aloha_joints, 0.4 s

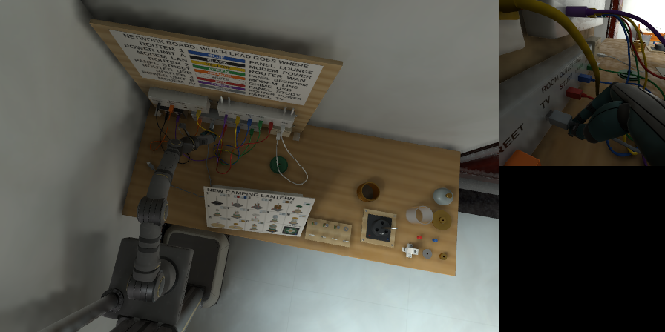R joints -2 63 5 68 97 -43 -9, 699 -66 73, 68 0 -73, 0 -100 0, 0, tips 12 32 105, 14 42 105, 6 36 59. Torso joints 572. Base. Camera 324 -296 1356, 19 2 -98, 18 -98 1
[-0.031, 1.103, 0.079, 1.186, 1.686, -0.750, -0.153, 0.00, 0.012, 0.032, 0.105, 0.014, 0.042, 0.105, 0.006, 0.036, 0.059, 0.572, 0.000, 0.000, 0.000]

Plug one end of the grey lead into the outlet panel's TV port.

[-0.031, 1.130, 0.090, 1.137, 1.701, -0.760, -0.183, 0.01, 0.014, 0.053, 0.097, 0.018, 0.024, 0.097, 0.006, 0.036, 0.055, 0.572, 0.000, 0.000, 0.000]
